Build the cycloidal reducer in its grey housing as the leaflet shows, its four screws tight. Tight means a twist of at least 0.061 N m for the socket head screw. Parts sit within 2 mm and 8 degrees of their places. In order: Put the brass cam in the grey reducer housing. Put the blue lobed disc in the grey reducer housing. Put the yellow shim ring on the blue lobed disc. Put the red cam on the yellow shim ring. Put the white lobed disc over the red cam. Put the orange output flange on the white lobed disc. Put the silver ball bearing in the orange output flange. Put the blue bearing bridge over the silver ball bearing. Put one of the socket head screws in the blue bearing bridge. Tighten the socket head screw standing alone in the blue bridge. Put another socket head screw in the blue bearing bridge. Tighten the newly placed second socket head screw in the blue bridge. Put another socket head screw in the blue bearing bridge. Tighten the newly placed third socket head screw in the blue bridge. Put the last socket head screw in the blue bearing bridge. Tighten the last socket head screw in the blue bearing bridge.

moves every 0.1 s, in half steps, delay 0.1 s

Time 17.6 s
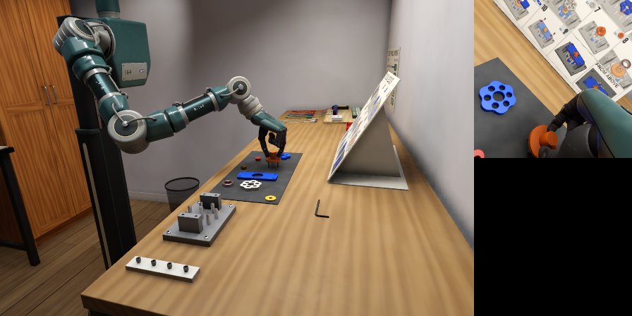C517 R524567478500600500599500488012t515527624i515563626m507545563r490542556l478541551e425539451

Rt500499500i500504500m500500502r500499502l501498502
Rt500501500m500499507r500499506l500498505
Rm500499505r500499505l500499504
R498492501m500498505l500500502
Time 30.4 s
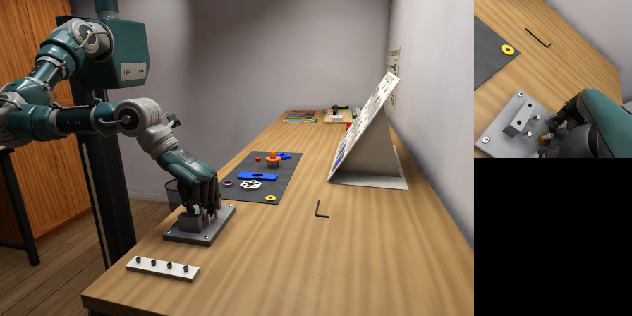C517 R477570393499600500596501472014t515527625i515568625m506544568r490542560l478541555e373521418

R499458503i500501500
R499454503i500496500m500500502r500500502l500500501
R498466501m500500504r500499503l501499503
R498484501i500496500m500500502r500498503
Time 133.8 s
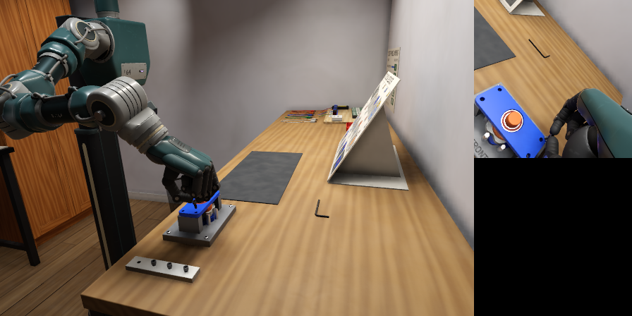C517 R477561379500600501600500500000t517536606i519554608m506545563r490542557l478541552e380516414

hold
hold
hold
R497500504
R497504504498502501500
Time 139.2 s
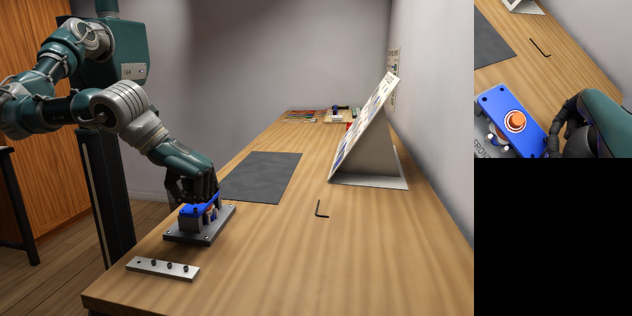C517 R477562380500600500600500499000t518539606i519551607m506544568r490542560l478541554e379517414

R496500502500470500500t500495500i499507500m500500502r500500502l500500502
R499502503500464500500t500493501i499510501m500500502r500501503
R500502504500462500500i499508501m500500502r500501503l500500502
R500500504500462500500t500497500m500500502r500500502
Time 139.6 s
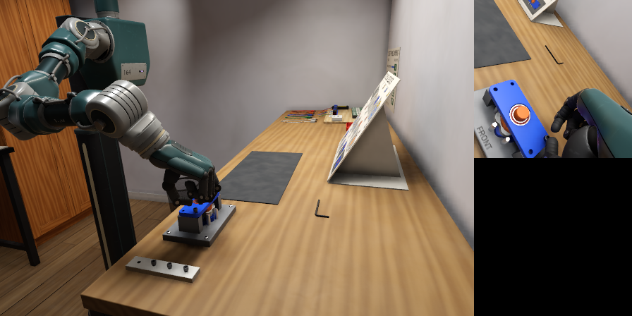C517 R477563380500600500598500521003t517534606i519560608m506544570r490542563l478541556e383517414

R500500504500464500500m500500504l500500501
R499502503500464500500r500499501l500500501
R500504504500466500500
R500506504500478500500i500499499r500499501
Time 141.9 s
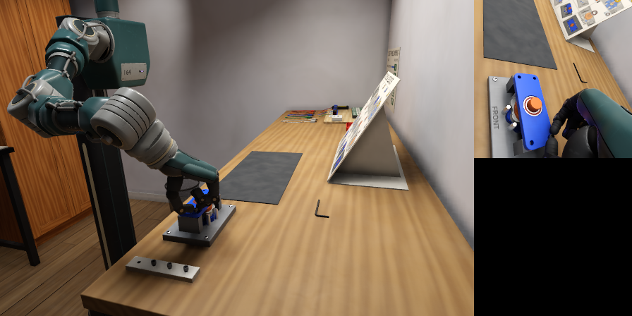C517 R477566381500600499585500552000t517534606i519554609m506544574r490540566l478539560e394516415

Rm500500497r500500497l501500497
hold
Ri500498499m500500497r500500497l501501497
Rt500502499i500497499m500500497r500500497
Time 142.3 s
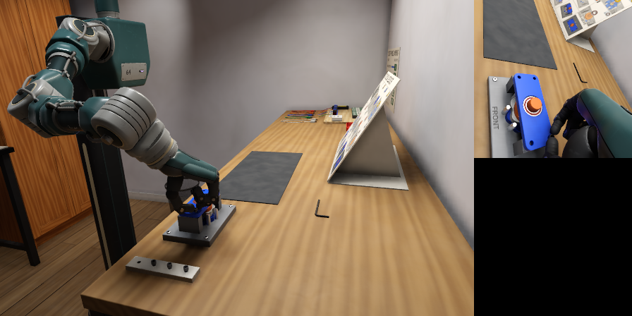C517 R477566380500600499585500552000t517535606i519554607m506544571r490540563l479539557e394516415

Rm500500497r500501498l500501498
Rt501503499m500500497r500501498
Rl500501499
Rr499501498
Ri501497498m500500499l500500499
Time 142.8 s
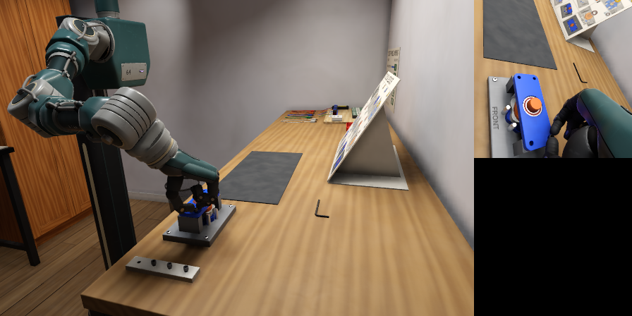C517 R477566380500600499585500552000t517535606i519554608m507544567r490541560l479541554e394516415

hold
Ri501496498l500500499
Rm500500499r500501499
Rt500503499
Rt500504499i500495498m500501498r500501499l501500499
Rm500501498r500501498l500501498
Ri501495497
Rm500500499
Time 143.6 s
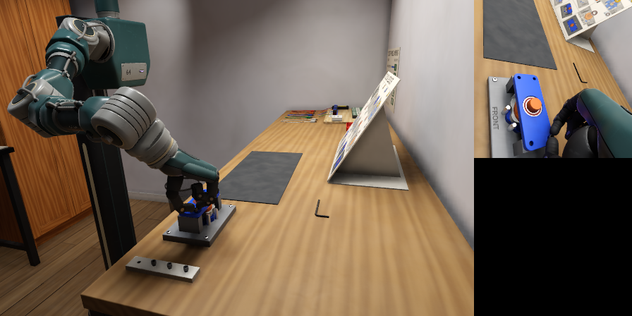C517 R477565381500600499585500552000t517535606i519554608m507545564r490543557l478541552e394516415

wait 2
Rt501502499i501499499m500500501r500500501l500500501
Rt500498500i500504500m500500503r500499502l500499502
Rt499498500i501504500r500499503
Rt496498500i503503500m500500503l501500502
Rt493500500i506500500r500500502
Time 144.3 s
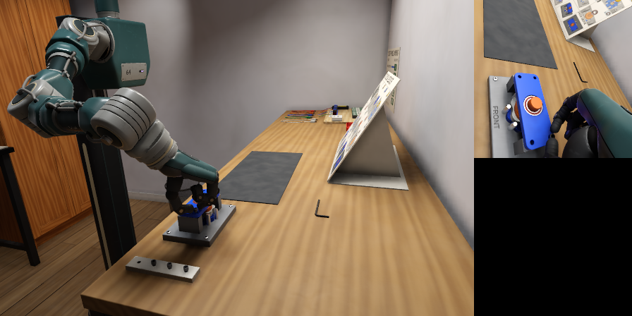C517 R477566380500600499585500552002t517534606i520557608m507545566r490542559l478541553e394516415

Rt492501500i506497500m500500502
Rt495502500r500500501l500499501
Rt500504500i500495500m500500501r500500501
Rt504506499i497493498m500500501r500500501l500500501
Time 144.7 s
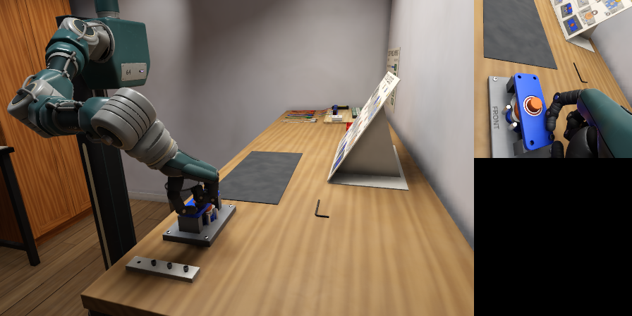C517 R477566380500600499585500552000t508535606i526555608m507545568r490542561l478541555e394516415

Rt506507498i496492497m500500501r500500501
Rt505504499i497495498m500500501
Rr500500501
Rt505504498i496496497m500500501l500500501
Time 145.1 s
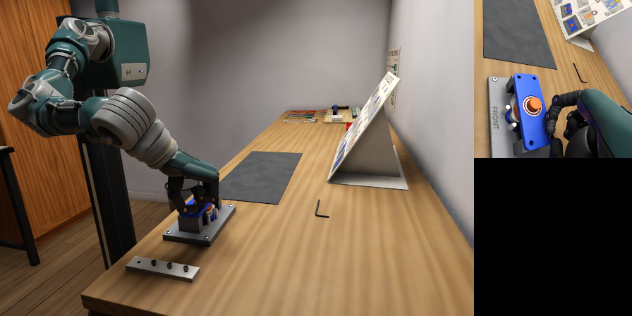C517 R477566380500600499585500552000t511538607i525551608m507545570r490542562l478541555e394516415

Rt505504498
Rt506505497
Rt506505497i498495497
hold
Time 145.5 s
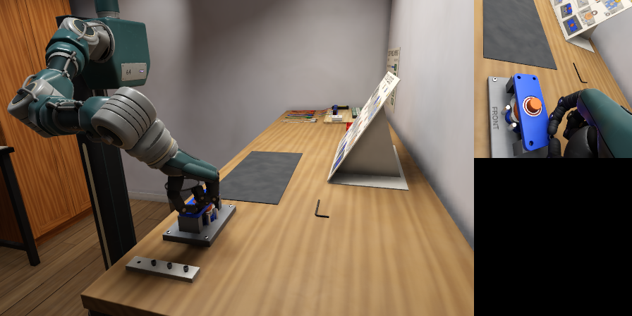C517 R477566380500600499585500552000t514536607i522553609m507545570r490542562l478541556e394516415

Rt505506497
hold
Rt501499499i498501499
Rt501498499i498504499
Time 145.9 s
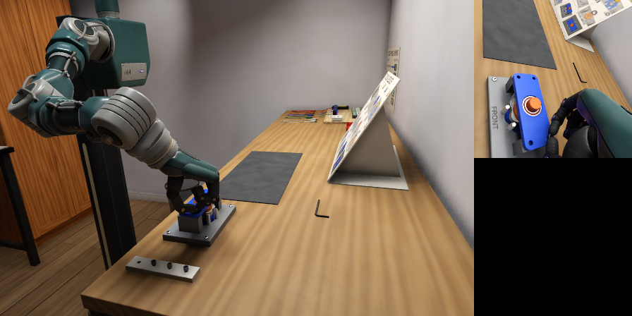C517 R477566380500600499585500552000t517536607i520553609m507545570r490542562l478541556e394516415

Rt501497499i499505499
Rt498498500i502503500
Rt494500500i505500500
Rt492501500i508498500
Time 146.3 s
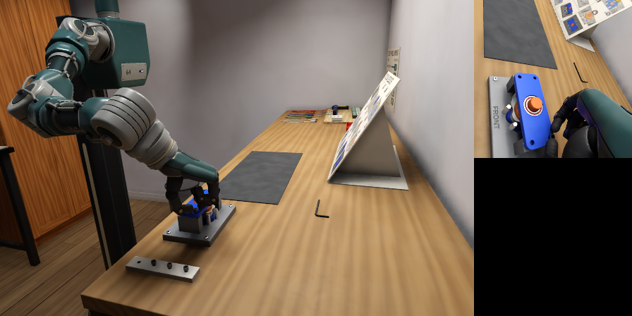C517 R477566380500600499585500552003t516533606i520558608m507545570r490542562l478541556e394516415

Rt493502500i506497500
Rt497503500i502496500
Rt502505499i498494498
Rt505507498i495492497
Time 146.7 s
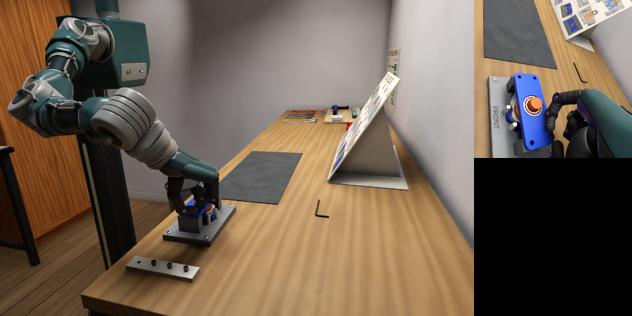C517 R477566380500600499585500552000t509536606i526554608m507545570r490542562l478541556e394516415

Rt506505499
hold
hold
Rt505505498
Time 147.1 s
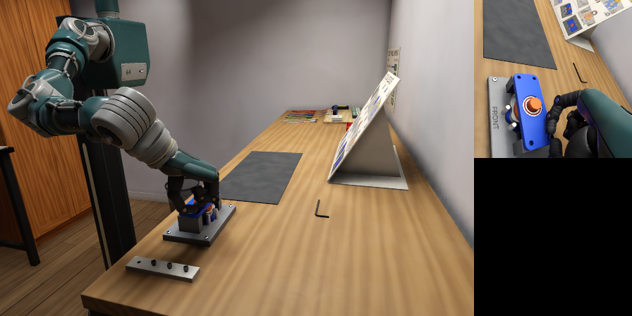C517 R477565380500600499585500552000t512537607i524552608m507545570r490542562l478541556e394516415

Rt505505497i496496497
Rt506505497
hold
Rt504506497
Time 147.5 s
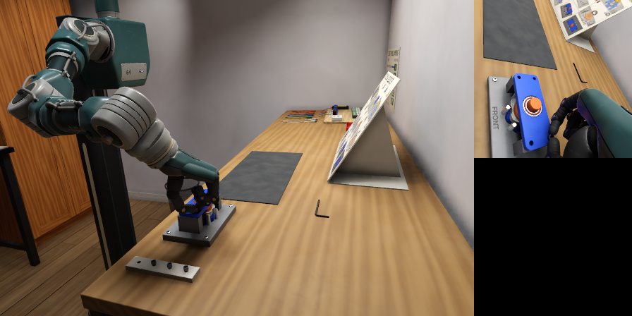C517 R477566380500600499585500552000t515536607i520553609m507545570r490542562l478541556e394516415

Rt504506497i500495497
Rt502499499i499500499
Rt502498499i499503499
Rt501497499i499505499
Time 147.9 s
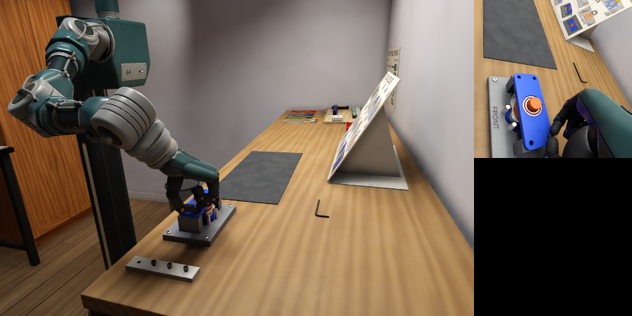C517 R477566380500600499585500552000t517536606i519554608m507545570r490542562l478541556e394516415

Rt499498500i501504500
Rt496499500i504501500
Rt492501500i507498500
Rt492502500i507497500
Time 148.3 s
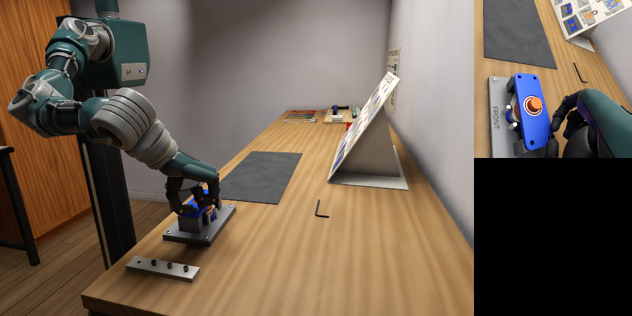C517 R477566380500600499585500552003t515533606i522558608m507545570r490542562l478541556e394516415

Ri504496500
Rt500504500i499495499
Rt504506499i496493498
Rt506507498i496493497
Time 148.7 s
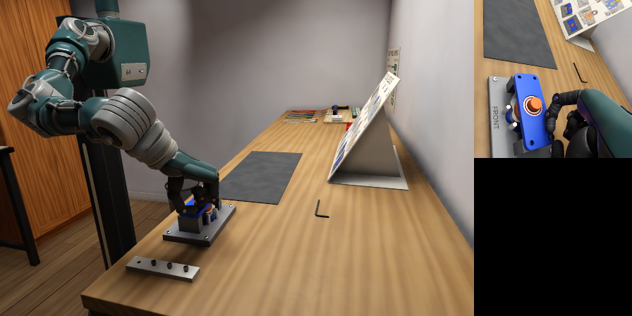C517 R477566380500600499585500552000t510537606i525552607m507545570r490542562l478541556e394516415

Rt505504499i497495498
hold
R497500504t505504498
Rt506504498i497496497
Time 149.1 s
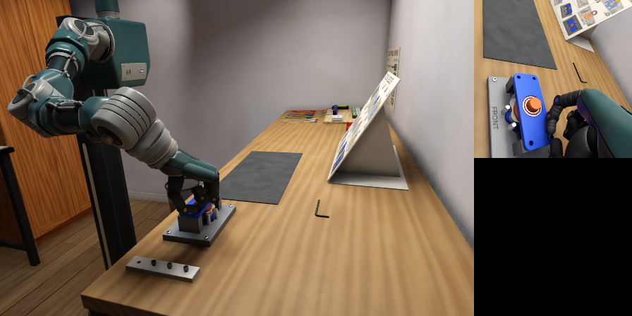C517 R477566380500600499585500552000t511537607i524552608m507545570r490542562l478541556e394516415

Ri496496497
Rt506505497
Rt505505497
Rt505506497i500495497
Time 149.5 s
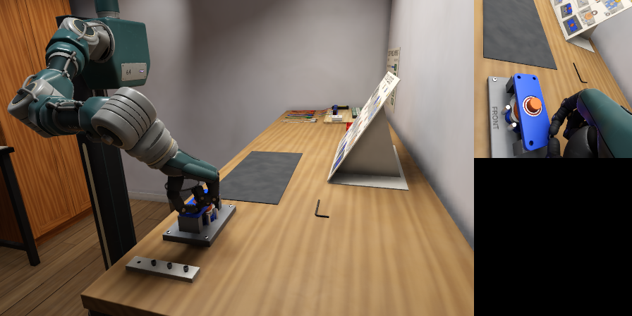C517 R477566380500600499585500552000t515536607i520553609m507545570r490542562l478541556e394516415

hold
Rt502499499i499502499
Rt502497499i499504499
Rt501497500i500505500
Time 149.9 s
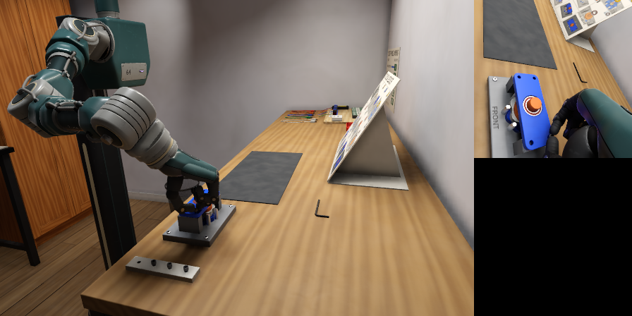C517 R477566380500600499585500552000t518536606i519555608m507545570r490542562l478541556e394516415

Rt497498500i503503500
Rt493500501i506500500
Rt491501501i507497500
Rt493502500i504496500
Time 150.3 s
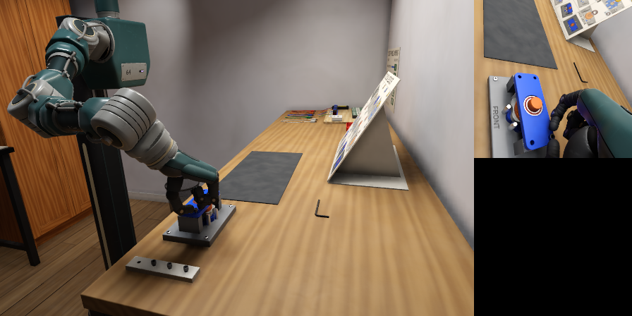C517 R477566380500600499585500552003t513534606i524558608m507545570r490542562l478541556e394516415

Rt498503499i501495499
Rt503506498i497494498
Rt506507499i496493498
hold
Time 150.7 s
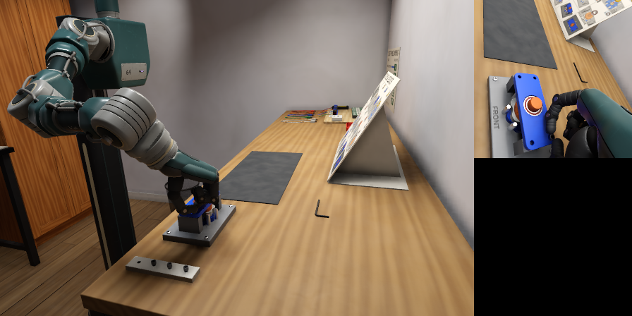C517 R477566380500600499585500552000t510538605i525552607m507545570r490542562l478541556e394516415

Rt505504499i497495498
Rt505504498
Rt506504498
Ri497495496
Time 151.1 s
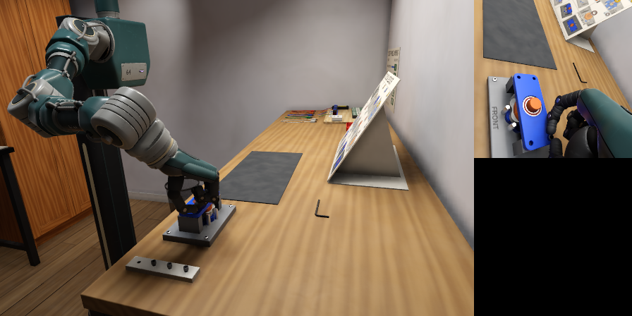C517 R477565380500600499585500552000t512537607i524552609m507545570r490542562l478541556e394516415

Rt506505497
Ri497495496
Rt505506497
Ri500495497
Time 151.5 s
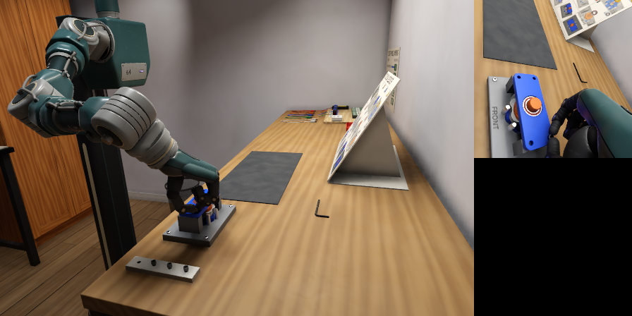C517 R477566380500600499585500552000t515536607i519553609m507545570r490542562l478541556e394516415

Rt502499499i500501499
Rt502498499i500504499
Rt501497500i499505500
Rt498498500i501503500
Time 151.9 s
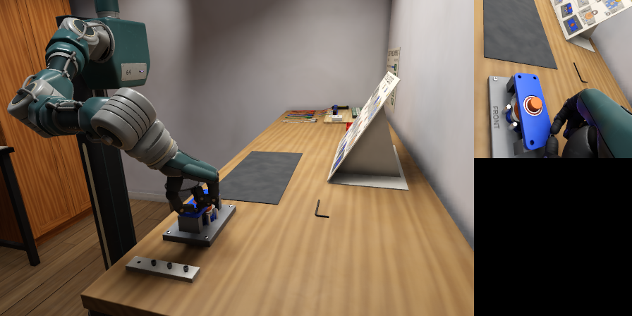C517 R477566380500600499585500552000t518535606i519556608m507545570r490542562l478541556e394516415

Rt495499500i505500500
Rt492501500i508498500
Rt492502500i506497500
Rt496502500i503496499
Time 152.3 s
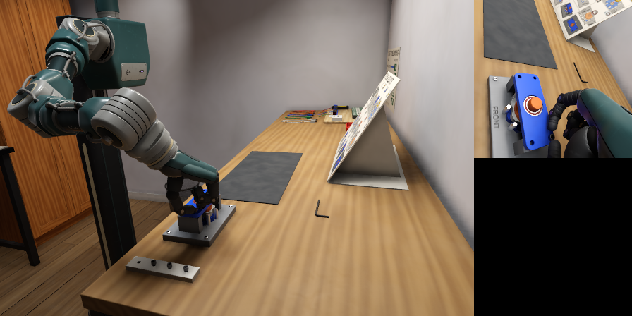C517 R477566380500600499585500552002t511534606i525557608m507545570r490542562l478541556e394516415

Rt501504500i499494499
Rt505507499i496493498
Rt505507498i495493497
Rt505504499i497495498
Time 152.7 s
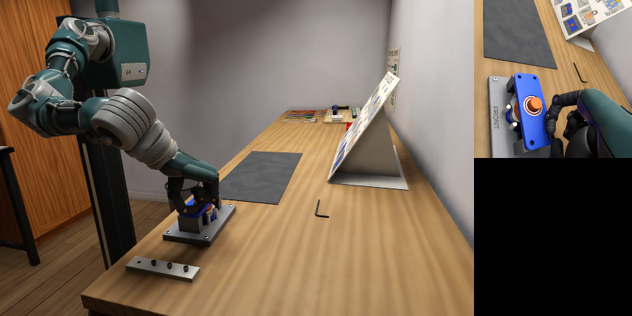C517 R477566380500600499585500552000t510538606i525552608m507545570r490542562l478541556e394516415

Rt505504498i497495497
Rt505505498
Rt505505497
Rt505505497i498495497
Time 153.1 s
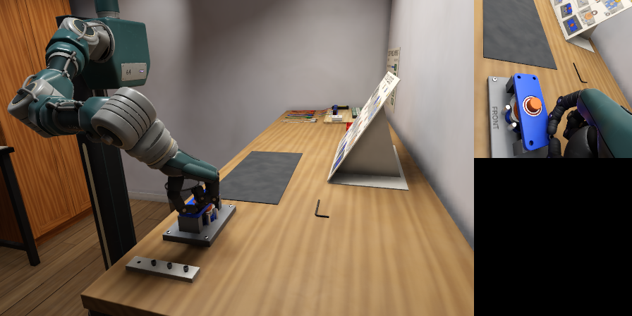C517 R477566380500600499585500552000t513537607i522553609m507545570r490542562l478541556e394516415

hold
Rt505505496i498495496
hold
Rt504506497
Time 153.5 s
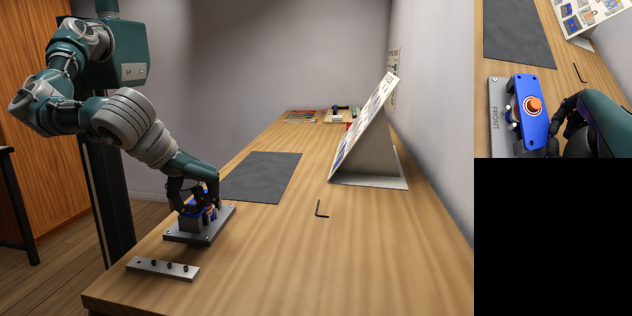C517 R477566380500600499585500552000t517536606i519553609m507545570r490542562l478541556e394516415

Rt501499500i499502500
Rt501498500i500505500
Rt500497500
Rt496498500i503502500
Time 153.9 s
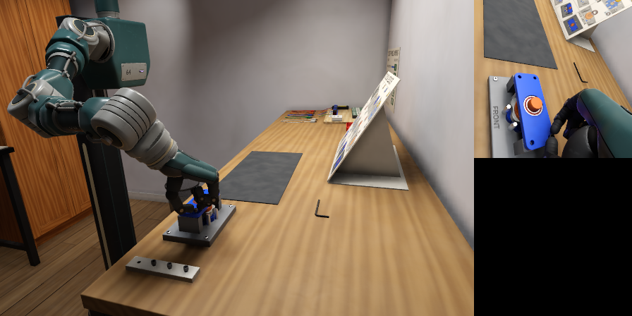C517 R477566380500600499585500552001t518534606i519557608m507545570r490542562l478541556e394516415

Rt493500500i507499500
Rt491502500i507497499
Ri504496499
Rt499504499i500495499
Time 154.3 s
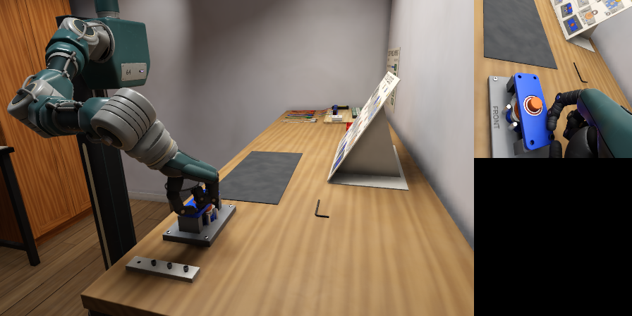C517 R477566380500600499585500552001t510534606i526556608m507545570r490542562l478541556e394516415

Rt504506499i497493499
Rt506507499i496493498
Rt505504499
hold
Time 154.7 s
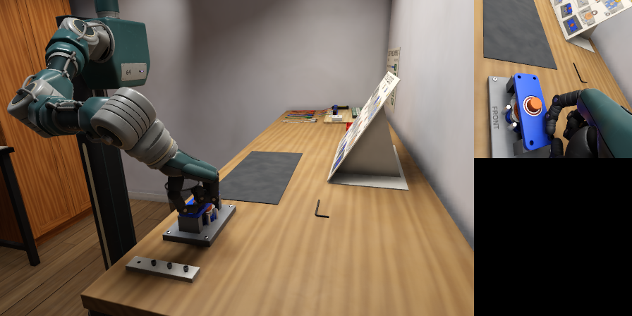C517 R477566380500600499585500552000t511538606i525551608m507545570r490542562l478541556e394516415

Rt505504498i496496497
Rt505504498
Rt506505497
Ri498495496
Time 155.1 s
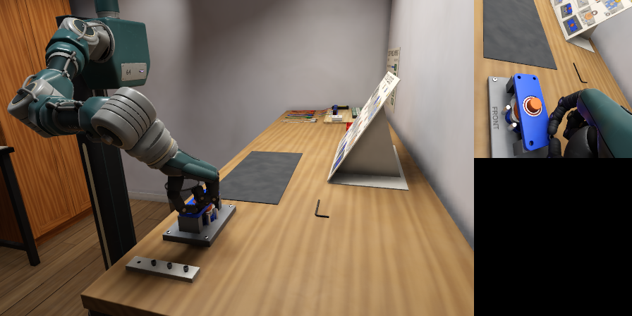C517 R477566381500600499585500552000t513536607i521553609m507545570r490542562l478541556e394516415

Rt505505497
hold
Rt504505497i501495497
Rt502499500i500501499
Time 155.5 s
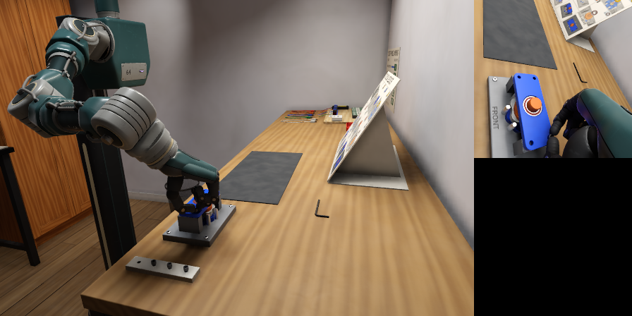C517 R477566380500600499585500552000t516536606i519554609m507545570r490542562l478541556e394516415

Rt502498500i500504499
Rt501497500i500505499
Rt498498500i502503500
R499498503t494499500i505500500
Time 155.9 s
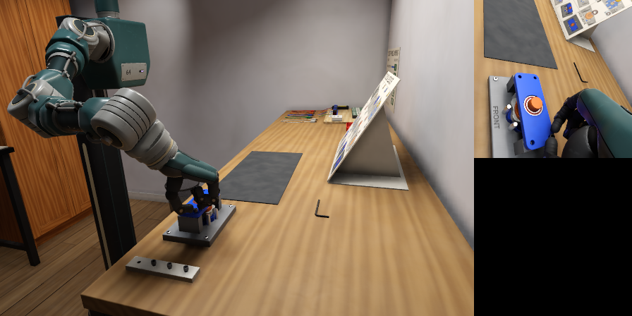C517 R477566380500600499585500552002t518534606i519558608m507545570r490542562l478541556e394516415

Rt491501500i507497500
Rt492502500
Rt497503500i502496500
Rt502505499i498494499
